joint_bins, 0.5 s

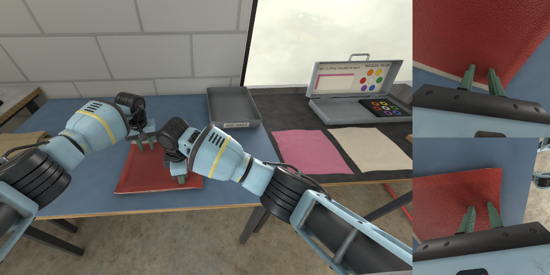R joints 82 -5 -63 68 48 -101 -35, 512 60 821, 0 0 -100, -99 -10 0, 27. L joints 95 15 -69 44 -114 87 -144, 660 206 823, 0 -1 -100, -19 98 -1, 29. Torso joints 426. Base. Head -4 45. Camera 185 -6 1337, 71 -5 -71, -7 -100 0

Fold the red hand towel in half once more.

128 128 128 127 128 129 127 63 127 127 128 127 128 127 127 67 128 128 128 128 128 128
